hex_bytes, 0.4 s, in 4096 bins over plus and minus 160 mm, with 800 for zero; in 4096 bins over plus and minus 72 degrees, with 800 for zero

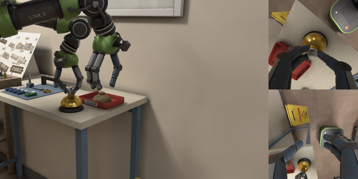R -81 160 707, -5 100 -5, -59 -7 -80, 50, tips 0 -34 145, 12 33 146, -12 33 147. L -238 237 917, 11 99 -1, -99 11 5, 15, tips 0 16 144, 12 -17 146, -12 -15 146. Base. Camera 1196, 1 24 97, 100 -4 0

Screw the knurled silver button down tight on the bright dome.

8047FF8028008008009A98008008008008008008008008007EB7FB80C7F2864B3DFF3800800800800800800800800800800800800
